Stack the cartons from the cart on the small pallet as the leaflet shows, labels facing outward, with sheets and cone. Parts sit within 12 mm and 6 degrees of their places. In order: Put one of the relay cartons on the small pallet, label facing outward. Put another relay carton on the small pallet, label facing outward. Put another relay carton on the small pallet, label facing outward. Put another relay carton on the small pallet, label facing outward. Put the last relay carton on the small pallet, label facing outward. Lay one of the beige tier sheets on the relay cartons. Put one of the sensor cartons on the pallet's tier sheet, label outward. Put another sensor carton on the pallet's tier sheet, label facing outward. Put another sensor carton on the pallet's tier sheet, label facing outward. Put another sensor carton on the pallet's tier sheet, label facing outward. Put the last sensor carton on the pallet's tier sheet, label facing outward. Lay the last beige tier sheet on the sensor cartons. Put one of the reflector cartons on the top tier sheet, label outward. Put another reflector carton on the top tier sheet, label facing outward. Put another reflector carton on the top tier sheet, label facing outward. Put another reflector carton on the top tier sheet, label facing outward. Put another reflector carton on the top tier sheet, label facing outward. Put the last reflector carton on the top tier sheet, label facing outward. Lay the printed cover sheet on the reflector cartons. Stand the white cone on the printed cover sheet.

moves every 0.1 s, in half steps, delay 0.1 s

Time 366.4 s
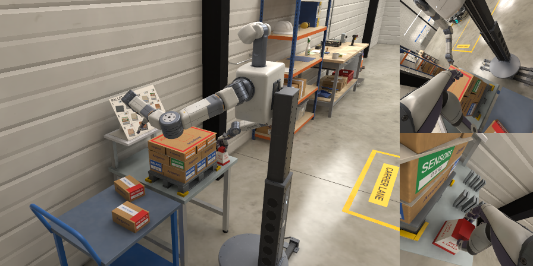C524 R539774781500600500427500569043t515517624i524575626m506576625r490540560l479540554e629691743 L434679651493599510410498456096t515528614i521379614m504378615r487378612l472382591e467642582

R493408503500496500500e529470537
R485386505502494501500r499501499l500501499e526464546
R476378504502494501500e515466552
R467374503501494498500
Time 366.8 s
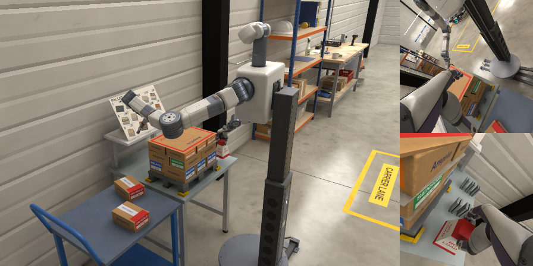C524 R537758782500600501426499567043t516517624i524575625m506575625r490541558l479540553e634686749 L434679651493599510410498456096t515528614i521379614m504378615r487378612l472382591e467642582

R463372503502494497500
R461374502503494495500
R460374501503496495500
R461376499503496495500
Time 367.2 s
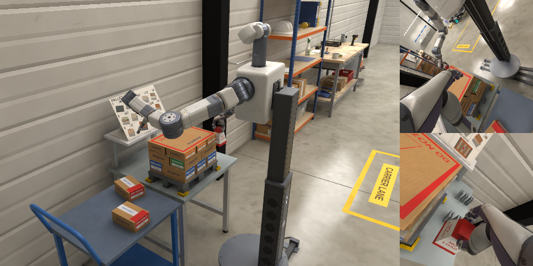C524 R531733782501600503423499564043t516517624i524575625m506575625r490542558l478541552e632682758 L434679651493599510410498456096t515528614i521379614m504378615r487378612l472382591e467642582

R460376496503494495500
R456376492504494493500
R450380486503494495500
R440394475502494497500
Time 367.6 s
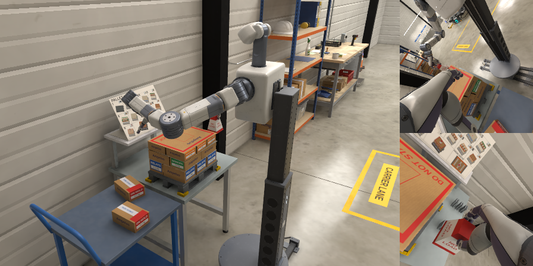C524 R523708782505600506421500562043t516517624i524575625m506575625r490542558l478541552e621680767 L434679651493599510410498456096t515528614i521379614m504378615r487378612l472382591e467642582

R432414461
R422438443
R414462426497498501500
R407482415496498502500
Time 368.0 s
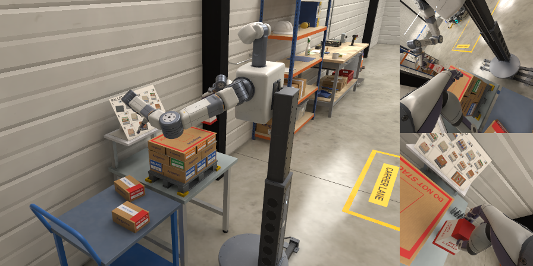C524 R510690775506600507420501560043t516517624i524575625m506575625r490542558l478541552e599681771 L434679652493599510410498456096t515528614i521379614m504378615r487378612l472382591e467642582

R405496411495498504500
R406504409494498506500
R407510407494498506500e411506450
R410518410496500507500
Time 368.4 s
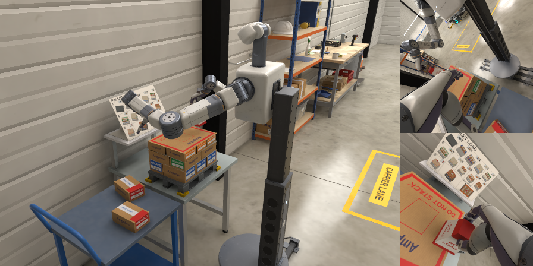C524 R492688758504600504419501559043t516517624i524575625m506575625r490542558l478541552e577684763 L433679651493599510410498456096t515528614i521379614m504378615r487378612l472382591e467642582

R415526417497500505500
R428532430495498504500e446500458
R445532448e464490482
R467526470e479488499
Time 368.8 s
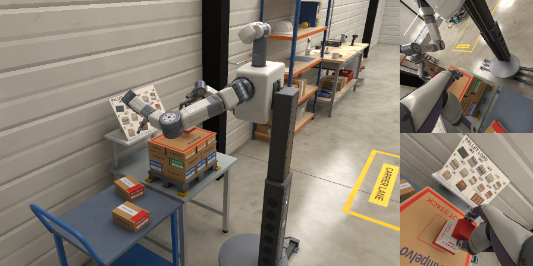C524 R475693741501600501419500558043t516517624i524575625m506575625r490542558l478541552e562684753 L433679651493599510410498456096t515528614i521379614m504378615r487378612l472382591e467642582

R486514489e492494502
R498504499e499498502
hold
hold
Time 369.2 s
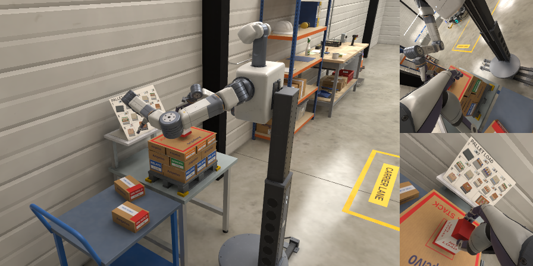C524 R470696737500600500418500558043t516517624i524575625m506575625r490542558l478541552e560683753 L434679652493599510410498456096t515528614i521379614m504378615r487378612l472382591e467642582

R500516496
R500530493499502502500
R501536494
R501528498t500506500i500497500m500498500
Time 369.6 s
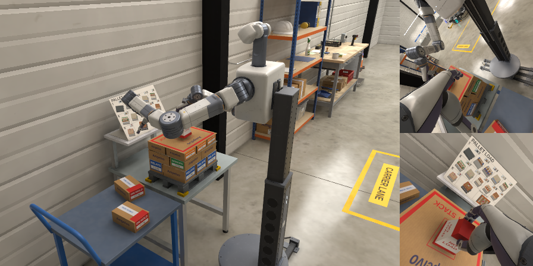C524 R470699736500600500419500558043t516517624i524575625m506575625r490542558l478541552e561684752 L433679651493599510410498456096t515528614i521379614m504378615r487378612l472382591e467642582

R502518501t500502500i500499500m500499500
Rt500499500i500501500m500501500
Rt500497500i500503500m500503500
Rt500495500i500505500m500505500
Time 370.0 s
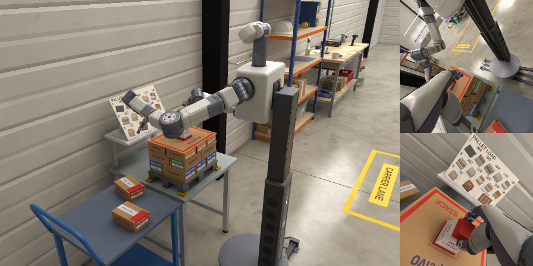C524 R470703736499600500419500558045t515517625i524576626m506576625r490542558l478541552e563685752 L434679651493599510410498456096t515528614i521379614m504378615r487378612l472382591e467641582

Rt500494500i500506500m500506500r500500502l500498502
Rt500496500i500504500m500504500l500498503
Rr500499506l500499502
Rl500500502
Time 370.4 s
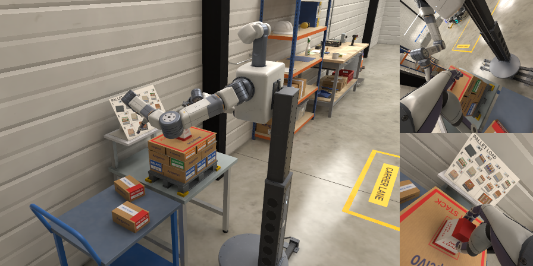C524 R470703736500600500419500558056t515511625i524582626m506582625r490541559l478540554e563685752 L434679651493599510410498456096t515528614i521379614m504378615r487378612l472382591e467642582

Rr500499505l501500502
Rt500501500r500500502
Rr500500502l501500502
Rl500500502
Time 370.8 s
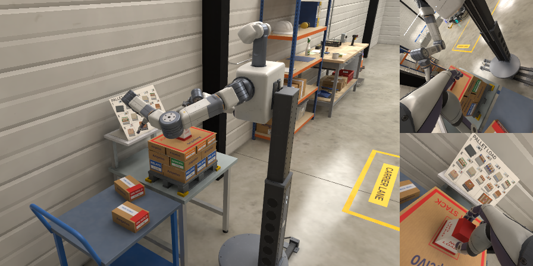C524 R470703736500600500419500558056t515511625i524582626m506583625r490540565l479539557e563685752 L434679651493599510410498456096t515528614i521379614m504378615r487378612l472382591e467642582

hold
R500488500l500500502
R498466499
R501448503
R506440509
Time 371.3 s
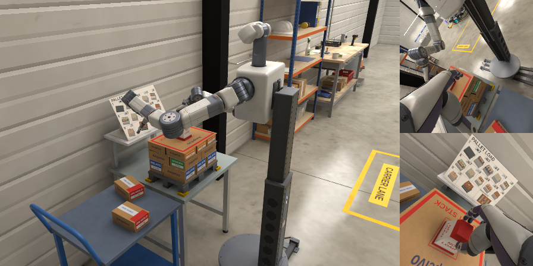C524 R470699736499600500419500558056t515511625i524582626m506583625r490540566l478539559e562685752 L434679651493599510410498456096t515528614i521379614m504378615r487378612l472382591e467642582

R521448523
R537462539
R555482560e544496546
R569490575e568498554
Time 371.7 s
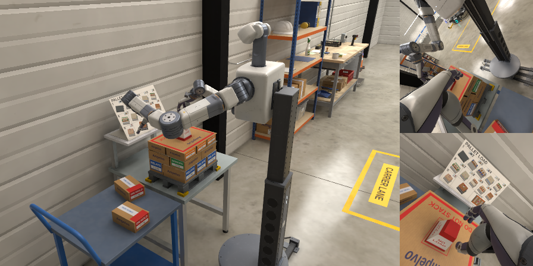C524 R475690741499600500419500558056t515511625i524582626m506583625r490540566l478539559e561682755 L433679651493599510410498456096t515528614i521379614m504378615r487378612l472382591e467642582

R576494582e581496555
R578494583
R570496573
R553496559
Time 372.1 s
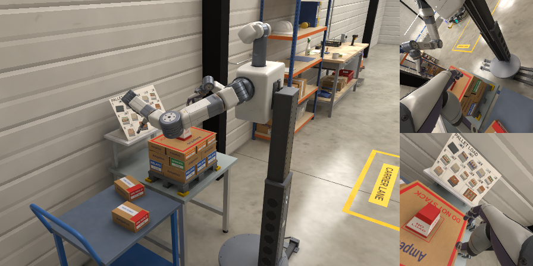C524 R490688757499600500419500558056t515511625i524582626m506583625r490540566l478539559e576682766 L434679652493599510410498456096t515528614i521379614m504378615r487378612l472382591e467642582

R534496537
R516498517
R504500505
hold
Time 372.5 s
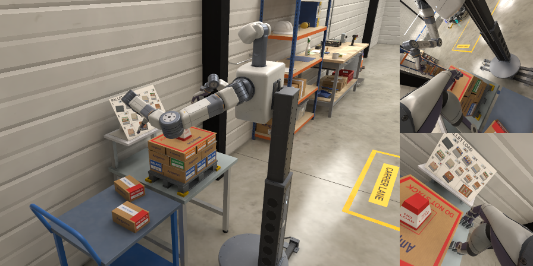C524 R496688764499600500419500558056t515511625i524582626m506583625r490540566l478539559e586681770 L434679651493599510410498456096t515528614i521379614m504378615r487378612l472382591e467642582

hold
hold
hold
hold
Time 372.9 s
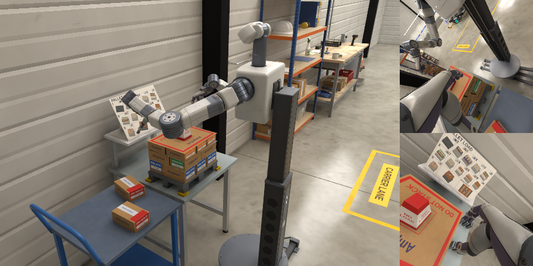C524 R496688764499600500419500558056t515511625i524582626m506583625r490540566l478539559e586680770 L434679651493599510410498456096t515528614i521379614m504378615r487378612l472382591e467642582

hold
hold
hold
hold
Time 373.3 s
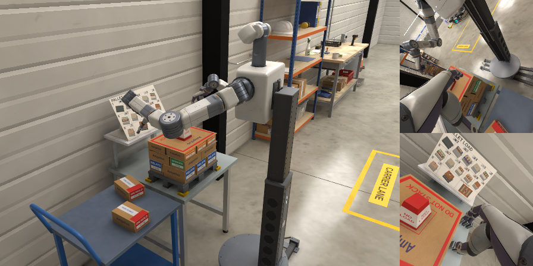C524 R496688764500600500419500558056t515511625i524582626m506583625r490540566l478539559e586680770 L434679651493599510410498456096t515528614i521379614m504378615r487378612l472382591e467642582

done
